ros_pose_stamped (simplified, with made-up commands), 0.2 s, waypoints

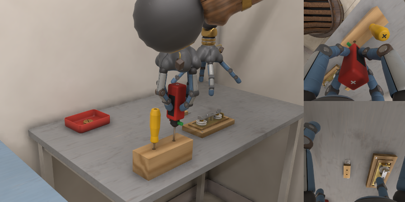R 293 -605 118, -1 1 -100, -8 100 1, 195, tips 0 -110 179, 146 0 157, 0 109 179, -146 0 158. L 447 -129 194, 0 0 -100, 71 70 0, 35, tips 0 27 178, 28 0 178, 0 -28 178, -27 0 178. Base. Camera 496 803 519, 2 -95 -32, -100 -3 2
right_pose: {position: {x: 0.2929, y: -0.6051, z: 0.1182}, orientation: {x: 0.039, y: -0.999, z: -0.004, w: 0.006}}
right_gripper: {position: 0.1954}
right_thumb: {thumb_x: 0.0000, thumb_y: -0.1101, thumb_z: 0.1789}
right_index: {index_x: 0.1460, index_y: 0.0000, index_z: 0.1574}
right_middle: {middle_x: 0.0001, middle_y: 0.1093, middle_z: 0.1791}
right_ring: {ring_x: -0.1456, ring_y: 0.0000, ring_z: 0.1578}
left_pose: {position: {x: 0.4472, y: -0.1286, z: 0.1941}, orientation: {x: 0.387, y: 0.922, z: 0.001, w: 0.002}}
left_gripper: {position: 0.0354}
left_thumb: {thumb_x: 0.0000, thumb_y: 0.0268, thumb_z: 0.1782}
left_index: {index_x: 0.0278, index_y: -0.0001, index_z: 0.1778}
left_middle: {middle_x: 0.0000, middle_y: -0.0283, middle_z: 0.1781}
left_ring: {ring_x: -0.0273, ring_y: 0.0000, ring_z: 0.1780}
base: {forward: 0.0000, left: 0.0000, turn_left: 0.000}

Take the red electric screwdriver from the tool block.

right_pose: {position: {x: 0.2934, y: -0.6094, z: 0.1191}, orientation: {x: -0.035, y: -0.999, z: -0.018, w: 0.019}}
right_thumb: {thumb_x: 0.0000, thumb_y: -0.1097, thumb_z: 0.1788}
right_index: {index_x: 0.1461, index_y: 0.0000, index_z: 0.1573}
right_middle: {middle_x: 0.0001, middle_y: 0.1094, middle_z: 0.1788}
right_ring: {ring_x: -0.1457, ring_y: 0.0000, ring_z: 0.1577}
left_pose: {position: {x: 0.4472, y: -0.1280, z: 0.2294}, orientation: {x: 0.387, y: 0.922, z: 0.000, w: 0.000}}
left_gripper: {position: 0.0205}
left_thumb: {thumb_x: 0.0000, thumb_y: 0.0058, thumb_z: 0.1666}
left_index: {index_x: -0.0011, index_y: 0.0000, index_z: 0.1610}
left_middle: {middle_x: 0.0000, middle_y: 0.0020, middle_z: 0.1604}
left_ring: {ring_x: 0.0017, ring_y: 0.0002, ring_z: 0.1605}
base: {forward: -0.0002, left: -0.0001, turn_left: 0.000}
